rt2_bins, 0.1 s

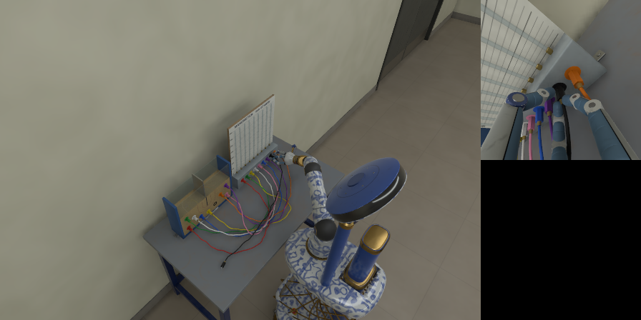R 670 -419 71, 94 12 -31, -30 -11 -95, 16, tips 0 -19 146, 1 10 146, -18 5 149. Base. Camera -256 951 1768, 47 -51 -72, -76 -65 -3

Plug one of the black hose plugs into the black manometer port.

0 127 127 128 128 128 128 254 128 128 128 128 128 128 128 128 128 128 128 128
